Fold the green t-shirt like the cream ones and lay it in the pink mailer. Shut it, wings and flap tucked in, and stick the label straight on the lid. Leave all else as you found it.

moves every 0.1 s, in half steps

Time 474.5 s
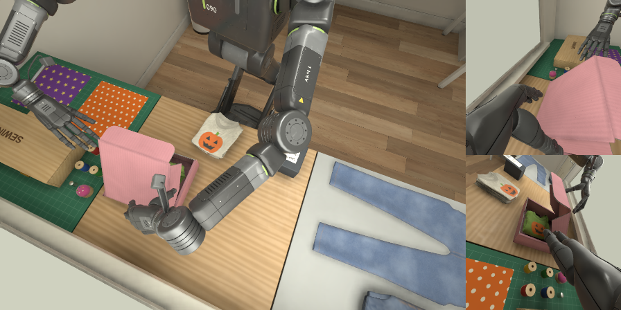C569 R370658335500600500576500435029t555604574i527643596m505654602r482645598l460623585e377590417 L443650272489583555596494527096t517510624i521393624m504393626r487391621l471395602e529611303

R506504491500496500500 L509506513500496500500m500503500r500503500
R507506486500496500500 L513514520502492499500t499496501i500504501m500504500r500504500l500502501
R508508483500496500500 L517518522503488501500i500503501
R509508482500494500500 L514516522503488501500t500496501i500504501m500504500r500504500l500502501
R509508482500494500500 L514514522503490501500t500494502i500504501m500501500
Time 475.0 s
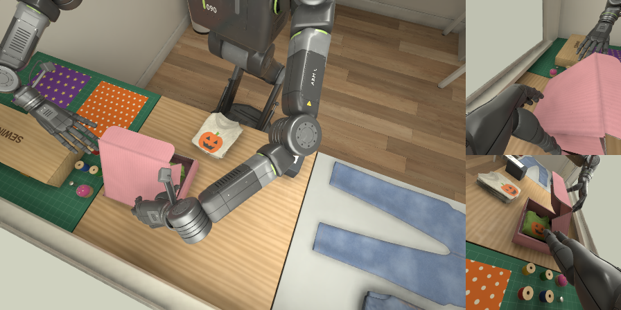C569 R371660331501600500579500438029t555604574i527643596m505654602r482645598l460623585e379592412 L445653276486582555594494533094t515508624i521398625m504399625r487398622l472401605e537616303

R511506483498496501500 L510514522502492499500t500499500i500502500m500501500r500501500
R514504488 L503512519t500498501i500501500m500501500r500501500
R522500493 L496510519502498499500t500491502i500505501m500503500
R523496494500500500500 L494508516t500502500i500500499m500501500
R521496496 L493506514503500501500t500501500i500501500
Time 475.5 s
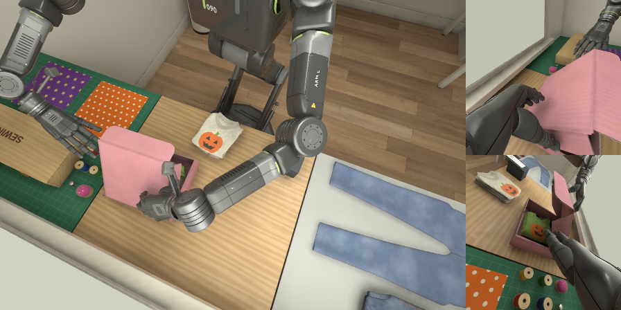C569 R375661328500600500580500440029t555604574i527643596m505654602r482645598l460623585e380593409 L445656281485582556593493537083t515501626i521404626m504401625r487400622l472402606e541619304

R518498495 L491504511503500501500t500499500i500501500m500501500r500501500l500499500
R516498494 L491500508t500495501i500503501r500506500l500503501
R514498496 L490498507t501495501i500502500
R517498496 L489498505500500500500i500501500
R517498496 L489498505502500499500t502501499i500496499m499499500r500495500l500497499e486492497
